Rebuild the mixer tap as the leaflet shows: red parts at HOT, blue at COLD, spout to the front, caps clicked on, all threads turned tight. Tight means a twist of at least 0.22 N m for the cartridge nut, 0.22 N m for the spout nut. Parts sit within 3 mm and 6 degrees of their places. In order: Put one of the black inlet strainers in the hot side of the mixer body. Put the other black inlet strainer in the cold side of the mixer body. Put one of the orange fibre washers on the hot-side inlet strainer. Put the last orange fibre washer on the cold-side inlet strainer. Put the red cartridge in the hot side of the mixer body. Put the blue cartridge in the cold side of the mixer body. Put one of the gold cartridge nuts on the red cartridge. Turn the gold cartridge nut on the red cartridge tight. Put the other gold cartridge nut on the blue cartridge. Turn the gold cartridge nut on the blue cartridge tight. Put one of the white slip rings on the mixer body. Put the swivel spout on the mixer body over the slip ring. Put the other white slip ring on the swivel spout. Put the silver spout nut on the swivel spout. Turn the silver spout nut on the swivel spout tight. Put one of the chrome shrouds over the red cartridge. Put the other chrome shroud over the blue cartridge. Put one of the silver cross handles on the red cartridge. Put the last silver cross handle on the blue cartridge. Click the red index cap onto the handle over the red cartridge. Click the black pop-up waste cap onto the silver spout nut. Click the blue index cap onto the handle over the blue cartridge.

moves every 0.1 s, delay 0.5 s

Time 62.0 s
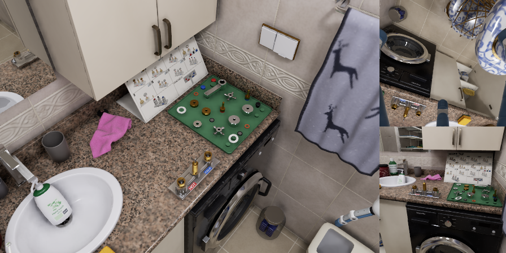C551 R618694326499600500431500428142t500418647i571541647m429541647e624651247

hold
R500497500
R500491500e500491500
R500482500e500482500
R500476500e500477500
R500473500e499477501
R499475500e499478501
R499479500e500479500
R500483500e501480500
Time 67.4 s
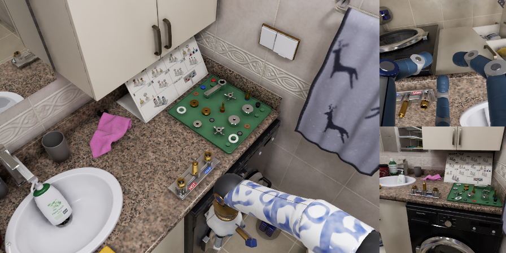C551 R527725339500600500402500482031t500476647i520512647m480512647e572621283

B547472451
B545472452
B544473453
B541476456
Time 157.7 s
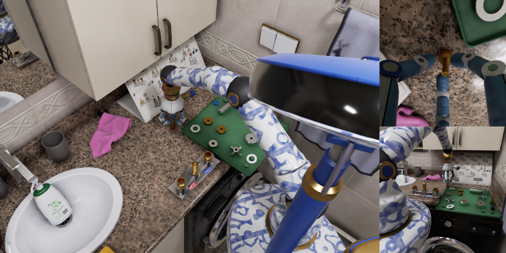C551 R489755466501600505496505400024t500480647i518510646m482510647e542661410

Rt500505500i496497500m505498500
Rt500505500i495498500m505498500
Rt500501499i499499499m502499499
Rt500506496i493496495m508495495
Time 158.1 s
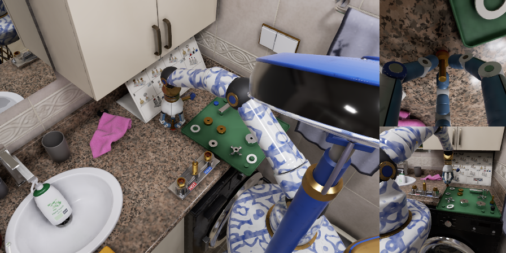C551 R488757465500600501496501400015t500485647i514508647m486508647e542664412

Rt500510493i487492491m514492490
Rt500513492i483491489m517490488
R500497500t500512493m516491489
R500495500t500512494m515491490
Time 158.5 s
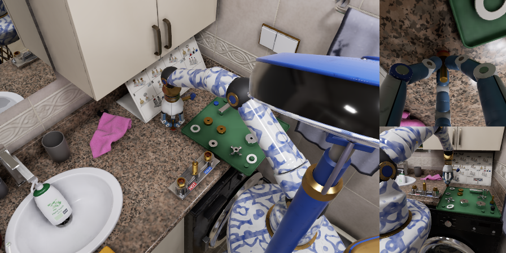C551 R489757466500600501496501400006t500490647i510506647m490506648e542664412

R500489498i484492490
R501483495500501500500
R502480487500503500500
R503481478500506500500e502476482
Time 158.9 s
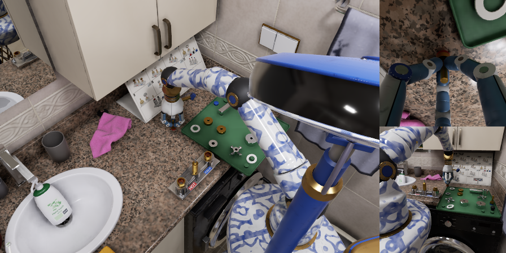C551 R489757465500600501496501400003t500491646i510505646m492505646e542664412

R504484466500509500500
R506487456500510499500
R507488447499510499500
R508487440499510500500
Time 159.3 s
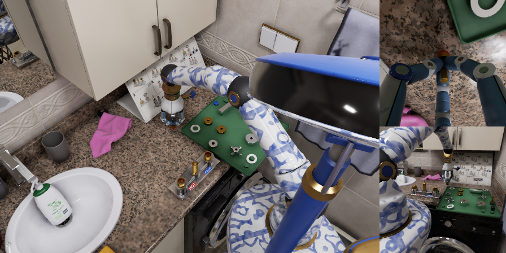C551 R489754465500600501496501400003t500492646i510505646m492505646e543661411

R508486436499510500500
R508487437499510499500
R508488439499511499500
R508488442499511499500
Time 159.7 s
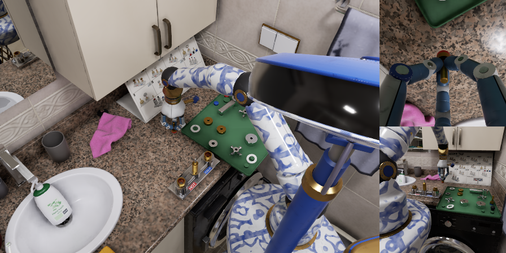C551 R490747453499600501486501401003t500492646i510505646m492505646e545649401

R507489449499510499500
R506491458499510499500
R504493467499510500500
R503494474499510500500
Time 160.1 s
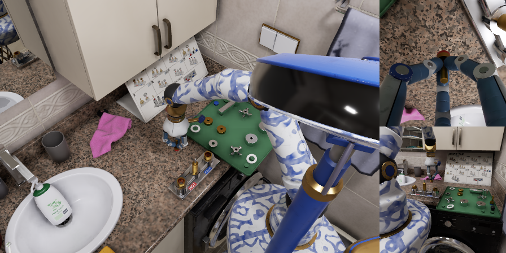C551 R494741425499600501469501405003t500492646i510505646m492505646e550635385

R502496482499508499500
R501497489499505499500
R500499495499502500500
hold
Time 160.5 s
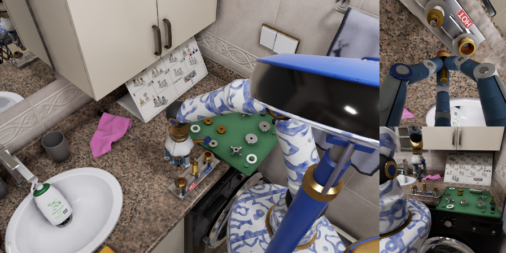C551 R497737403500600502455501411003t500492646i510505646m492505646e556628372

hold
R501503501
R501507501499500501500
R501512501499500502500
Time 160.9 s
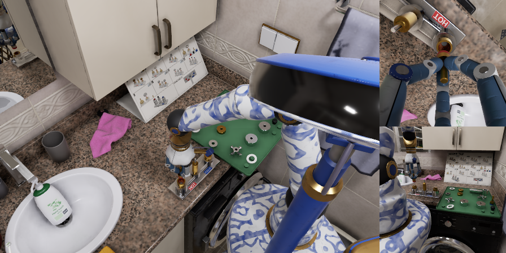C551 R498735394500600501444501417003t500492646i510505646m492505646e559626368

R501515501
R501514501500500501500
R501511501
R501508500
